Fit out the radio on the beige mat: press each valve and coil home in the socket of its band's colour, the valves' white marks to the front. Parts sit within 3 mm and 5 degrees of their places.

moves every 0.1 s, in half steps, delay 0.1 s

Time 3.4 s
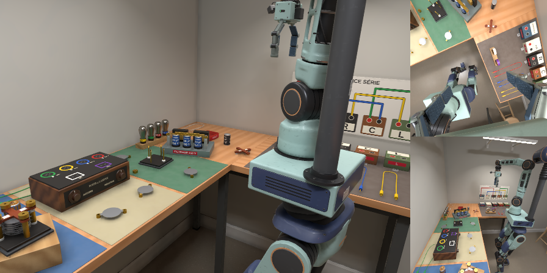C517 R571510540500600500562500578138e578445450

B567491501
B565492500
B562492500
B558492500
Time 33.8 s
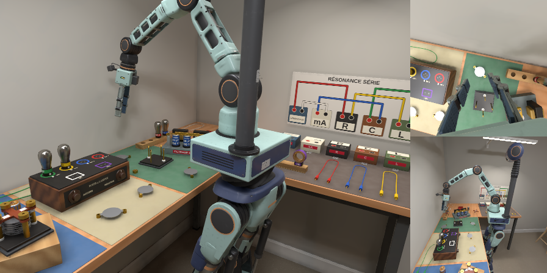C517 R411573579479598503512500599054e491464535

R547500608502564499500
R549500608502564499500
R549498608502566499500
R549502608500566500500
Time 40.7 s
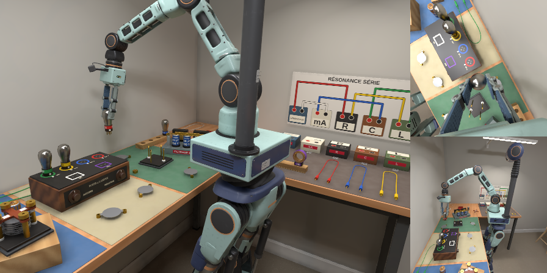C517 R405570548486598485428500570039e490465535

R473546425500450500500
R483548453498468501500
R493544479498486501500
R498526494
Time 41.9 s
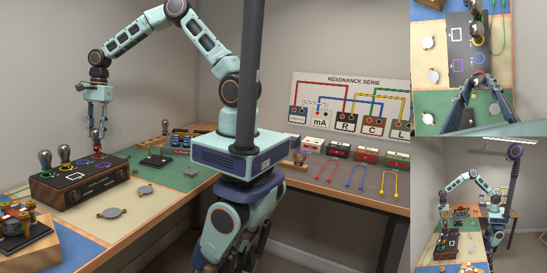C517 R398586531494598481405501532039e479474537

R500516500
R500514500
R500514500
hold
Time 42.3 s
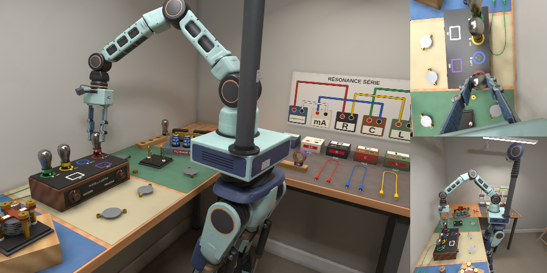C517 R398589530494598480405501532039e478476538

hold
hold
hold
R500512500
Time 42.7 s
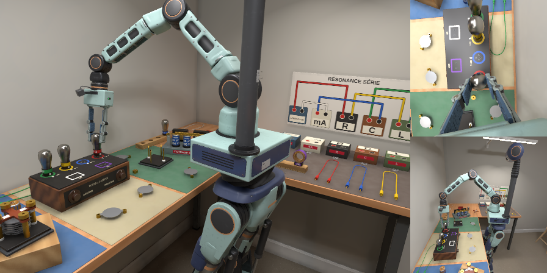C517 R398590531494598480405501532039e478476538

R500520500
R500524500
R500530500
R500534500
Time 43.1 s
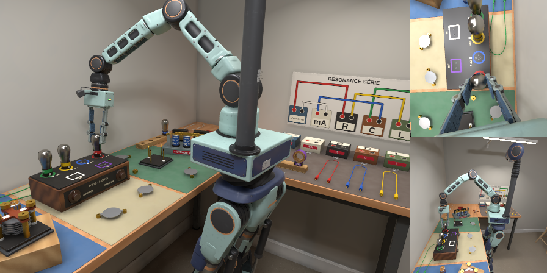C517 R398591531494598480405500532039e477476538

R500536500
R500532500
R500530500
R500522500
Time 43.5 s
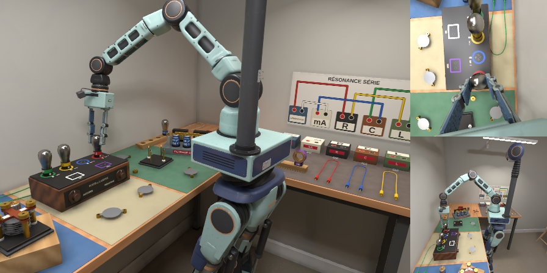C517 R398592531493598480405500532039e477477539

R500514500
R500504500
R500498500
R500496500
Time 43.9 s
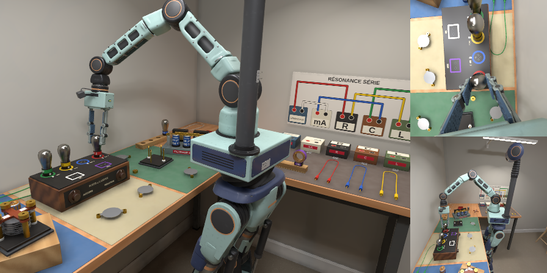C517 R398592531493598480405500532039e477477539

hold
hold
R500500500500500500500
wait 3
R500500500500500500515
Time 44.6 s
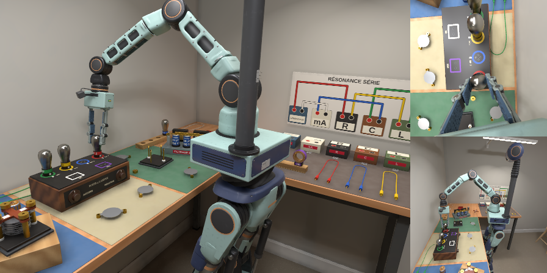C517 R398592531494598480405500532039e477477539

hold
hold
hold
R500490500
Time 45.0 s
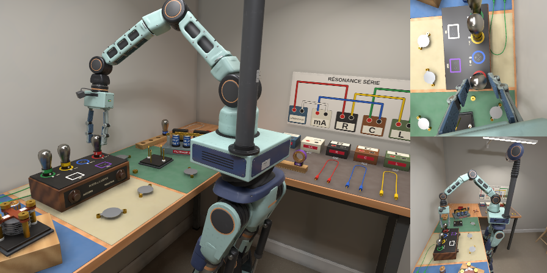C517 R398592531494598480405500532054e477477539

R500466500
R505442509500506500500
R514430533500524500500
R524432560498540501500
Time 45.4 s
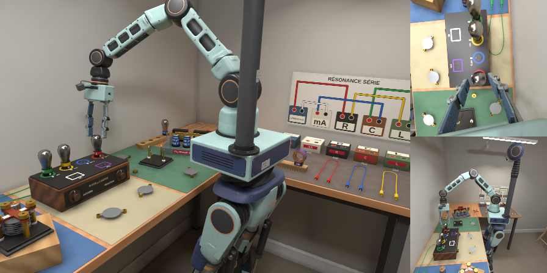C517 R399583532493598480407500536054e480473537

R531452580496552501500
R535474592496562501500
R536488593496564501500
R537494591497564503500
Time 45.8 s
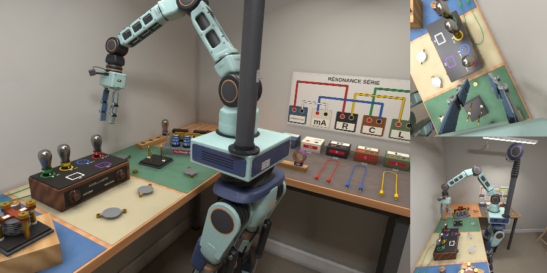C517 R405574550484597483429500570054e490466537

R536496593499562503500
R538500595499562503500
R536500595499564504500
R538500593501564504500
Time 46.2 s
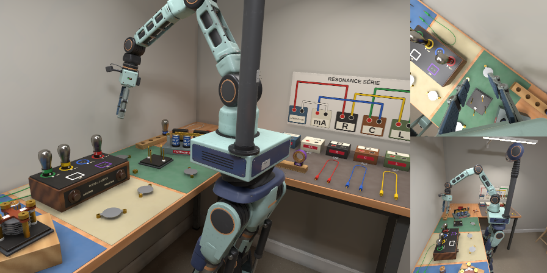C517 R413573570475596491469501595054e497463538

R537500591501564504500
R535500592501562504500
R536498595501562504500
R538498593501562504500
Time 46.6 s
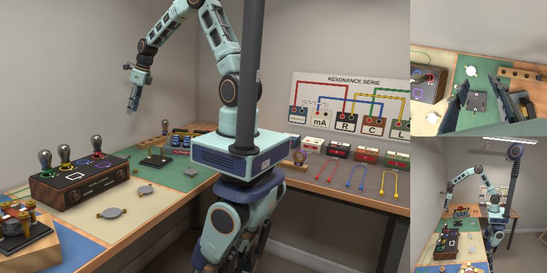C517 R421573590471596504517501599054e499462538

R537500591503562503500
R538500593503564503500
R536500593503564503500
R538500595505564502500
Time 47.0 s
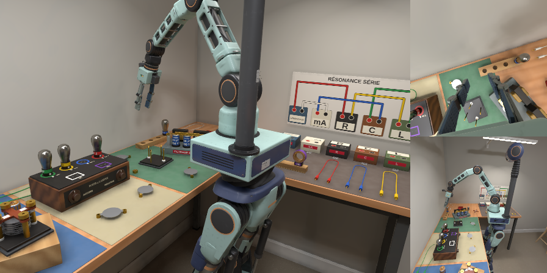C517 R429573611474595518560501580054e498463539

R538500593504562501500
R537502591504562501500
R538506593505564502500
R538512593505564502500
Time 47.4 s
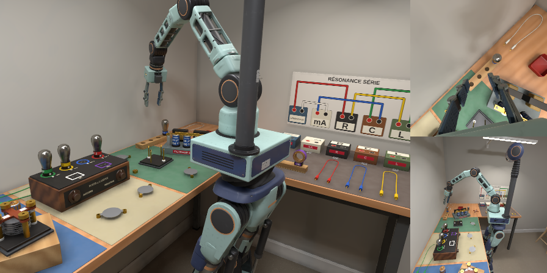C517 R436573629484594529587500549054e491469542

R539524592504564501500
R536540589506560500500
R529560575506550500500
R521568552504536501500
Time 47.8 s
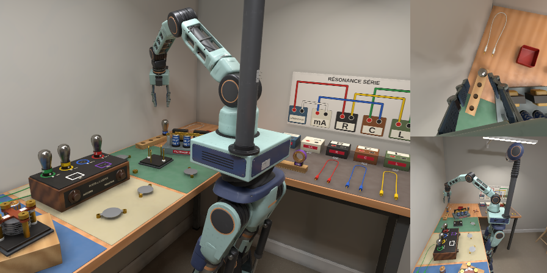C517 R444580651501593536600500499054e481482550

R515562529503520501500
R505544509502506499500
R502522499
hold
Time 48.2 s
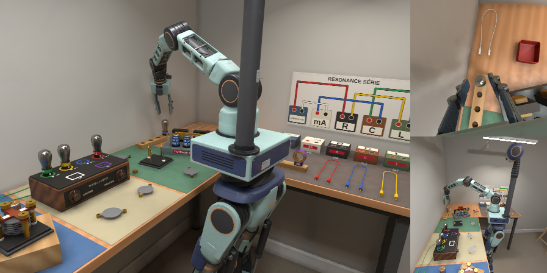C517 R447592656506593537599500486054e477494556

hold
R501514502
R501532502
R503544501
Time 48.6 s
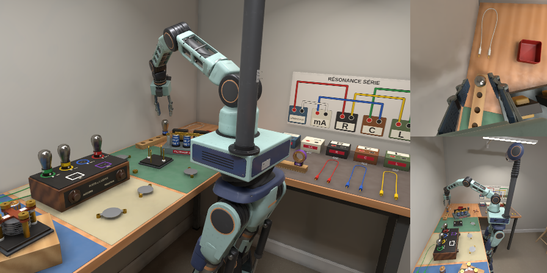C517 R447594656506593537599500486054e476495556

R502544499
R500542500
R498540501
R500536500
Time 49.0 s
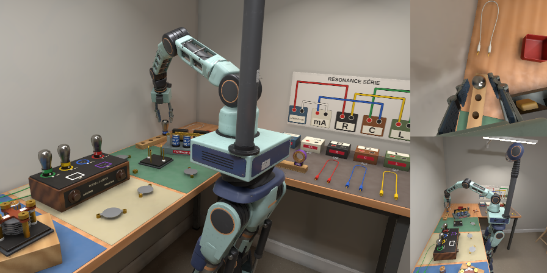C517 R447603656506593537599499486054e475500557

R499528498
R499514498
R499506498
hold
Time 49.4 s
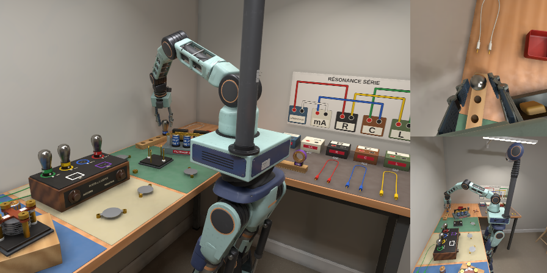C517 R447608656506593537599500486054e474503558

R500500500501500502474
hold
R501498502500500500500
hold
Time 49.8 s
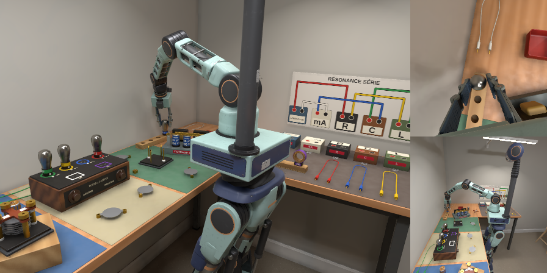C517 R447608656505593538599500486040e474503558

R500500500
hold
R500498500
R498492501
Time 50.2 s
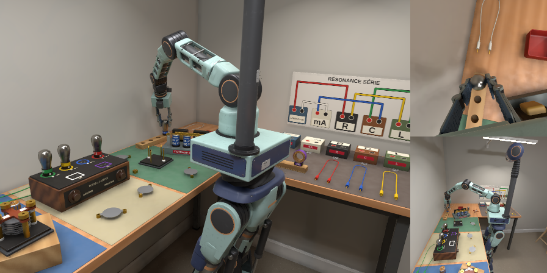C517 R447608656505593537599500486039e474503558

R500482500
R500470500
R500464500
R500466500
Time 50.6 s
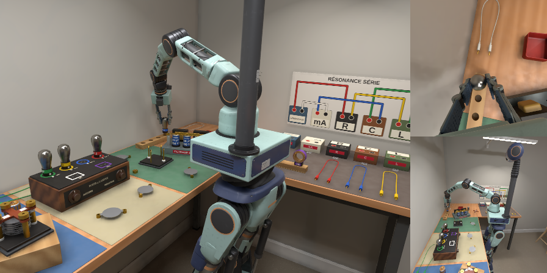C517 R447605656505593538599500486039e475501558

R500476500
R500488500
hold
hold
